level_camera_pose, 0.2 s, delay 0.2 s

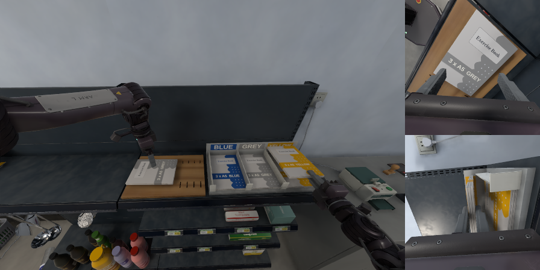R 453 467 366, -3 7 100, 0 100 -7, 11. L -236 422 432, 0 100 0, -56 0 83, 100. Base. Camera 1594, 0 58 82, 100 0 0
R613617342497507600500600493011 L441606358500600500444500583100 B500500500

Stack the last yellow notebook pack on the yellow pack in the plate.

R613623342497506600500600494000 L441606358500600501412500547100
